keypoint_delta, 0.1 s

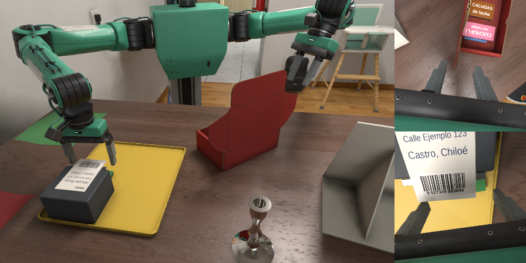R -300 442 556, 0 100 1, -100 0 6, 105. L 289 278 710, -35 91 -21, -53 0 85, 44. Base. Camera 504, -1 54 84, 100 2 0

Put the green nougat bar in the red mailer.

R500528500499499500499499500 L500500500 B500500500
